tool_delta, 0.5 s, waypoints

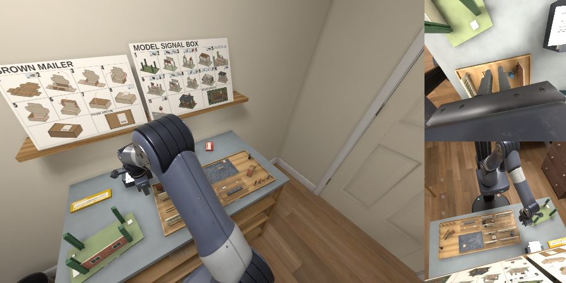R -298 617 426, 0 100 0, -53 0 85, 16. Base. Camera 755, 0 62 79, 100 0 0

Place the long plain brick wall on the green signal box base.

R388567528500499508500
